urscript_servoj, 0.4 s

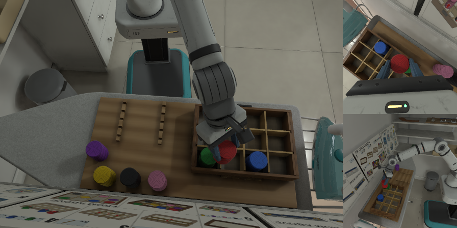R joints -17 37 75 10 44 -21, 739 240 1050, 35 23 -91, 55 -83 0, 51. Torso joints 495. Base. Camera 892 113 1649, -39 -2 -92, 3 100 -3
servoj([-0.3037, 0.6538, 1.3092, 0.1670, 0.7698, -0.3751])
rq_move(138)
set_torso([0.495])
set_base([0.000, 0.000, 0.0000])

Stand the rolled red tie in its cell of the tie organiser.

servoj([-0.4387, 0.7863, 1.0747, 0.0921, 0.8462, -0.1979])
rq_move(151)
set_base([0.000, 0.000, -0.0001])
